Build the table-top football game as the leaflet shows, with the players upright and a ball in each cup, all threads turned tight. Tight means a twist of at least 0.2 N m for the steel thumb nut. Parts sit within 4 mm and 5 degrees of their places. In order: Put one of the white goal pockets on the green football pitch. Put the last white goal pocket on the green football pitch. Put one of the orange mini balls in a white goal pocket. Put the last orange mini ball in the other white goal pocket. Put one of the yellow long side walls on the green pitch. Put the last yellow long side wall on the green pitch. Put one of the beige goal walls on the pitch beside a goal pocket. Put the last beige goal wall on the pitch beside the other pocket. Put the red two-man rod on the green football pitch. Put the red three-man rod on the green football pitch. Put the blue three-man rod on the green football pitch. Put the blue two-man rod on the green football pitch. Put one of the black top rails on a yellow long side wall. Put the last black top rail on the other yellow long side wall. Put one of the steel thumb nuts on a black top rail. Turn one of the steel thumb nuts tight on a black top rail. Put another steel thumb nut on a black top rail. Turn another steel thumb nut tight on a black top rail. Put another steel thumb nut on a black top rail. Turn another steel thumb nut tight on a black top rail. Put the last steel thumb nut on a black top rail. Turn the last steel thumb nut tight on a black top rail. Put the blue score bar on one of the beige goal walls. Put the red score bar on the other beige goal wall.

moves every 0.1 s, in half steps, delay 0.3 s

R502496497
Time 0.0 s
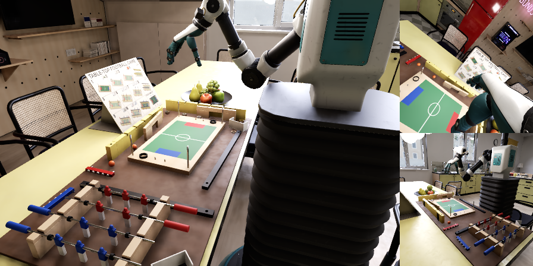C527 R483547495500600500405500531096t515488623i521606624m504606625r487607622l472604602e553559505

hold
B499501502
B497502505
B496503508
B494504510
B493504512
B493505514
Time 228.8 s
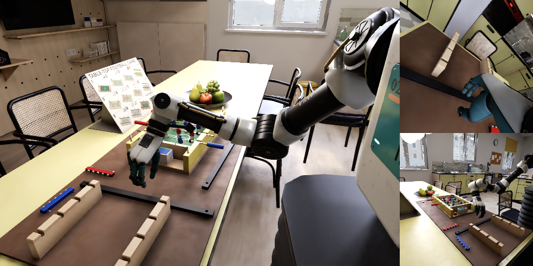C527 R457617407491600503452498412031t515524625i524570626m507570625r490540566l479539560e543577399

hold
hold
hold
hold
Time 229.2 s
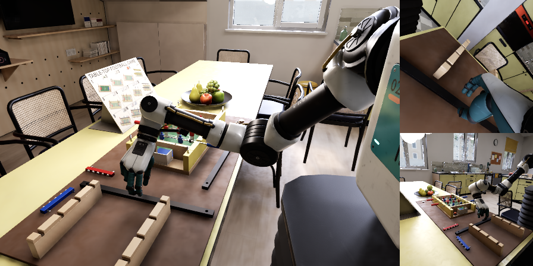C527 R454618402489599503469499405031t515523625i524570626m507570625r490540566l479539560e537577394

R501514498
R500532500
R501542498
R501536498
R502522497
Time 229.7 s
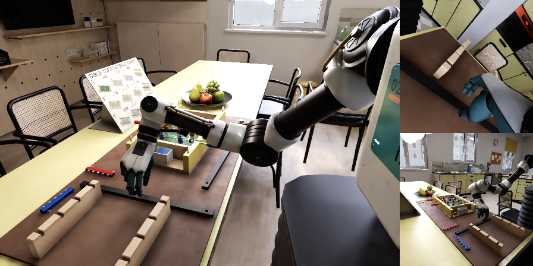C527 R454619402488599503469499405031t515523625i524570626m507570625r490540566l479539560e536577394

hold
R503500499
Rt500507500i500495500m500495500
hold
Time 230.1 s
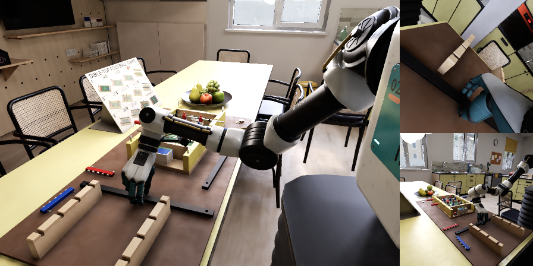C527 R454627402489599503469499405031t515523625i524570625m507570625r490540566l479539560e536578392

Rt500507500i500494500m500495500
R503500499503502499500t500506500i500493500m500495500
Rt500506499i500493499m500495500
Rt500501499i500491499m500495500
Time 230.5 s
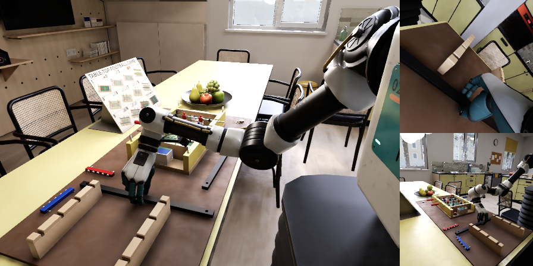C527 R454627402488599502469499405024t515528625i524569626m507567625r490540566l479539560e535578392

Ri500491499m500500499
Rt500502499i499498499m500498499
Rt501511497i499497498m499496498r500500499l500500499
Rt501517496i498494498m499493498r500500497l501500497
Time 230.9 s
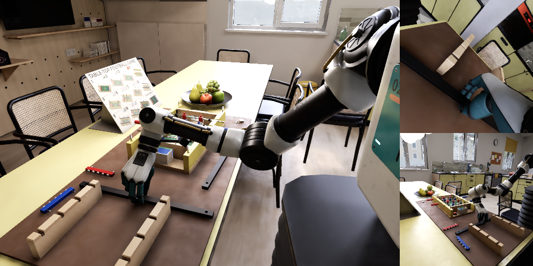C527 R454626402488599503469499405017t515531625i524564626m507564626r490540566l479539560e536578392

R503498502t502520494i498491497m499491497
R503486502t502518494i498490497r500500497l501501497
R503470499m500490496r500500497l501500498
R501458498i499490497l500500498
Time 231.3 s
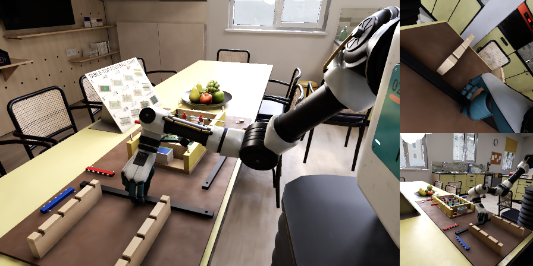C527 R454627402489599503469499405015t515532624i524563625m506563625r490540565l479539558e536578392

R502458497t501517494r500500497l500500498
R502472497
Rr500501497l500501498
hold
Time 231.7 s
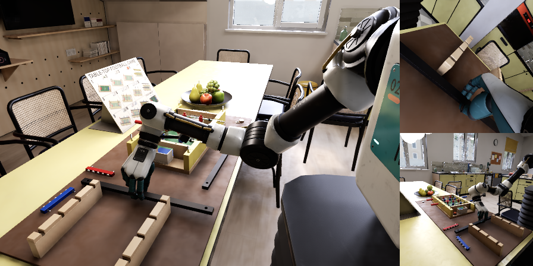C527 R454622402489599504468500405014t515533624i523563626m506563626r490540561l479540555e536578393

hold
R498482515500508500500r500501499l500501498
R496464532500520500500
R491442554500532500500
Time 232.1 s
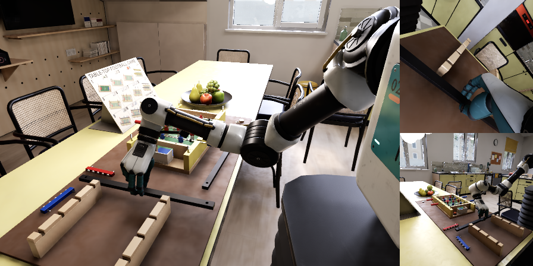C527 R454619402489599504468500405015t515533624i524562625m507562626r490541558l479541553e537578393

R491430566499540497500r499501499
R489422574499546497500
R488420576501548498500
R488420576501546498500
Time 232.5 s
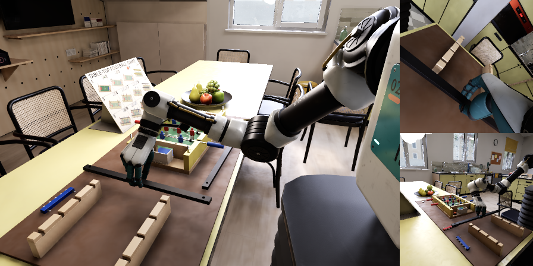C527 R454615406489599504460500408015t515533624i524562625m507563626r490541557l478541551e538575398

R490424572501544498500
R493438558501536498500
R494456540501526498500
R498474520500514500500
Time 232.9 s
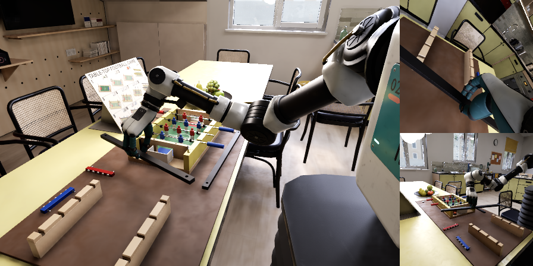C527 R451599424493600507431501428015t515533624i524562625m507562626r490542556l478542551e538568407

R500488504
hold
hold
B500501496
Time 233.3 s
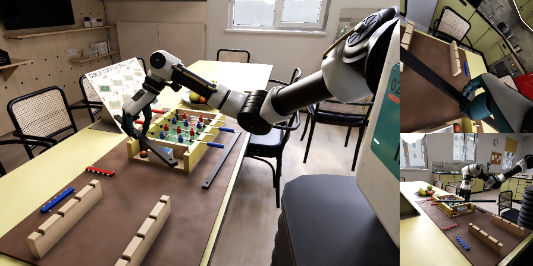C527 R449590434496600508418501443015t515533624i524562625m507562626r490542556l478542551e537563410

B500504483
B500509466
B500513450
B500516439
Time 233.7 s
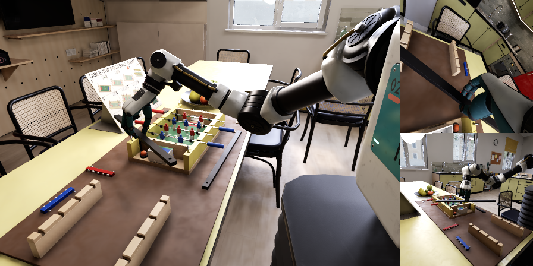C527 R449590434496600508418501443015t515533624i524562625m507562626r490542556l478542551e537563410

B500517433
B500517432
B500515439
B500512449
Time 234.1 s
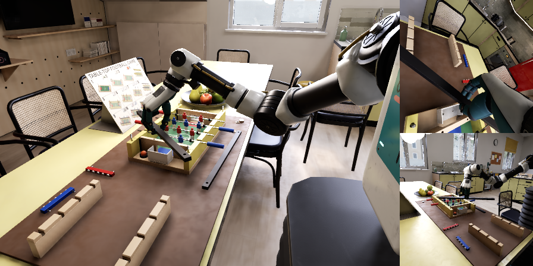C527 R466589443497600509411501454015t515533624i524562625m507562626r490542556l478542551e550563409

B500508466
B500504484
hold
R501496498
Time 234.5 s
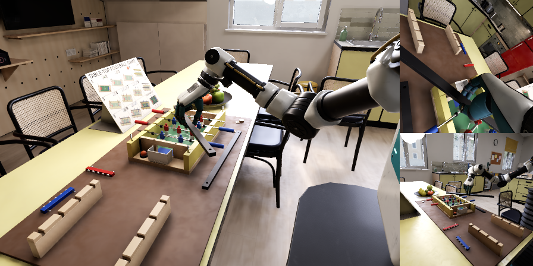C527 R491589453498600509404501471015t515533624i524562625m507562626r490542556l478542551e568563404

hold
hold
hold
hold
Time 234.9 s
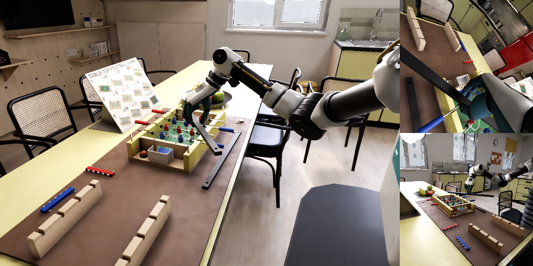C527 R495590454499600509404501474015t515533624i524562625m507562626r490542556l478542551e570563403

hold
R508494518502514501500
R517492544502528501500
R528492573503544502500
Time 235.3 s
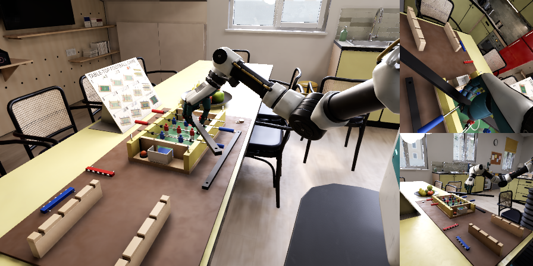C527 R495589454499600509404501474015t515533624i524562625m507562626r490542556l478542551e570563403

R535492590505556503500
R540490602507564504500
R538492601507564504500
R528512573506548501500
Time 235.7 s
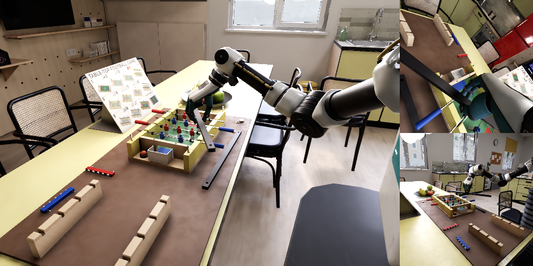C527 R498589463500599510400501491014t515533624i524562625m507563626r490542556l478542551e572561404

R515532543504530500500
R506532517
R503518504
R502508497
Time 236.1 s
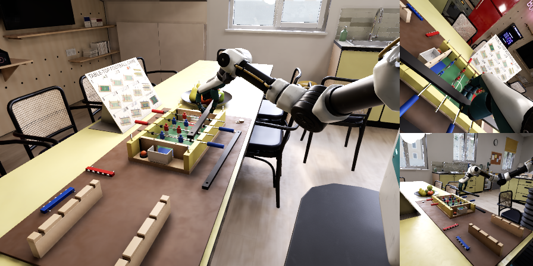C527 R505590482503599513405499531014t515533624i524562625m507562626r490542556l478542551e572559406

R503506495
R502504497
R499504497
R499504497
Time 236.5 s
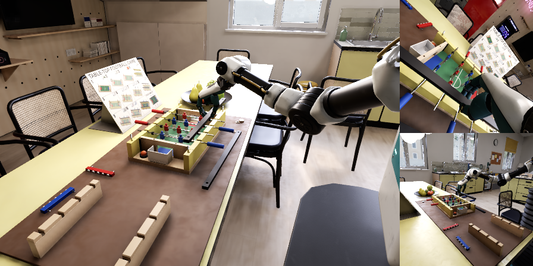C527 R506595485504599514407498536014t515533624i524562625m507562626r490542556l478542551e571560405

R500504496
hold
hold
hold
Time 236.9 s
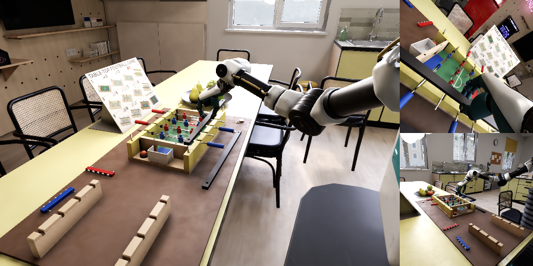C527 R506597485504599514407498536014t515533624i524562625m507562626r490542556l478542551e570561405

R502496497500502500500
hold
R500498496
R500498496499500502500
R502500497
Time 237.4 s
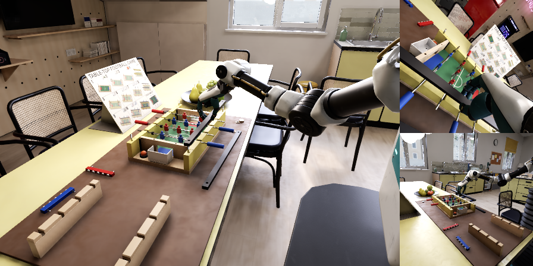C527 R506598485504599514407498536014t515533624i524562625m507562626r490542556l478542551e571561405

R504498497501502503500
R502498497
hold
R499496497
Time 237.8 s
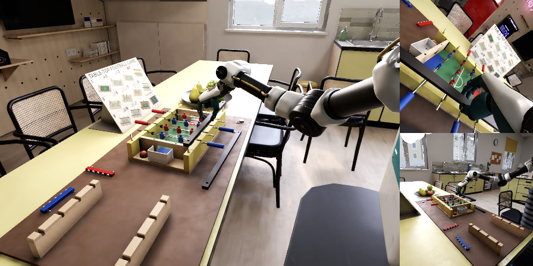C527 R506598484503599513407498537014t515533624i524562625m507562626r490542556l478542551e571561404

hold
hold
hold
R502498497
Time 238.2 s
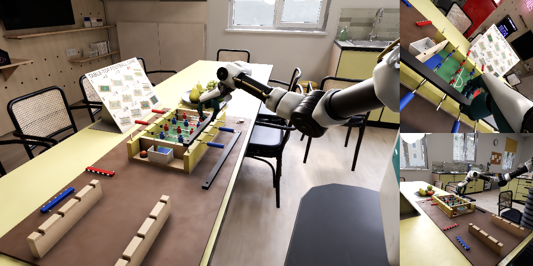C527 R506599485502599514408497538014t515533624i524562625m507562626r490542556l478542551e572562404

R503502495
R503506495
R500504496
R499504497
R499502497
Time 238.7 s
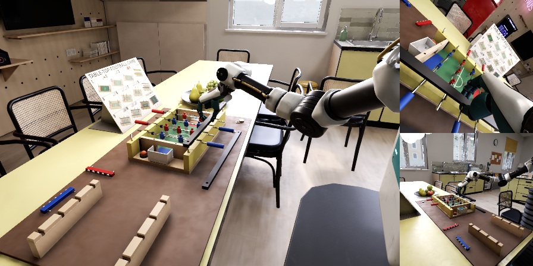C527 R506599485502599514408497538014t515533624i524562625m507562626r490542556l478542551e572562404

R502500497
hold
hold
R501496498
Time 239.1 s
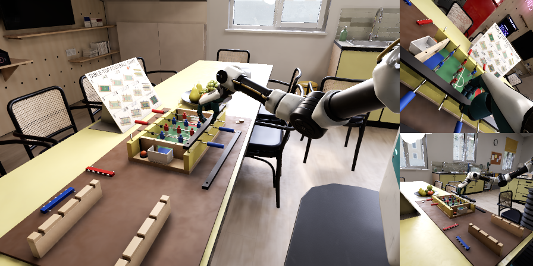C527 R506602484502599513408497538014t515533624i524562625m507562626r490542556l478542551e571562404

hold
hold
R500506496
R500518496
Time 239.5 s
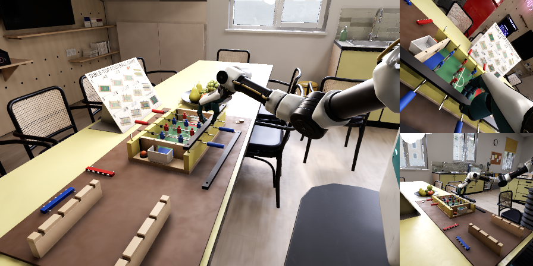C527 R506602484502599514408497538014t515533624i524562625m507562626r490542556l478542551e571562404

R502522497
R501514498
R502506497
hold
